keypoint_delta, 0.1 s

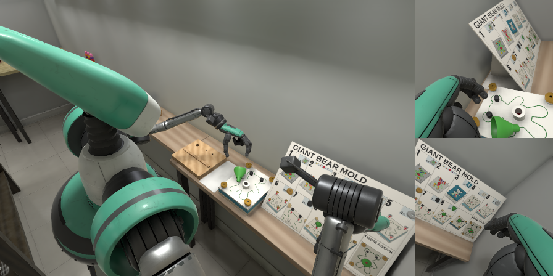R 249 441 259, 0 100 0, 83 0 55, 96, tips 15 -12 123, 21 106 124, 4 106 125, -13 107 122, -28 104 102. L 106 646 744, 9 91 -40, -99 13 7, 67, tips 15 -6 124, 24 -88 125, 6 -88 125, -10 -40 66, -21 -39 60. Base. Camera 810, -2 60 80, 100 3 0

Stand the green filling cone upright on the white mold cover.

R500500500 L511514514495493485500481467t500500500i500500500m500500500r500500500l500500500 B500500500
